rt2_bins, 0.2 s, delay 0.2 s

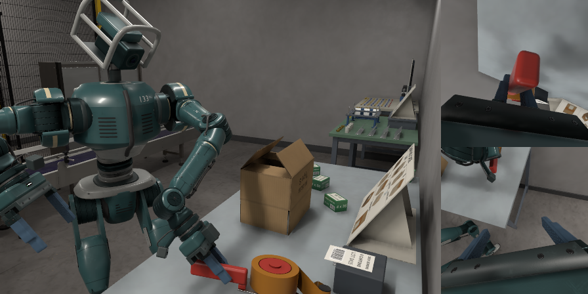R 459 -271 228, 33 47 -82, 82 -58 0, 110. L 633 49 101, 57 40 -72, -68 72 -14, 22. Base. Camera 1173 -318 577, -81 52 -26, 54 84 0

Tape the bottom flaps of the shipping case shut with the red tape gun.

0 128 128 128 128 128 128 0 117 113 165 82 111 166 255 128 128 128
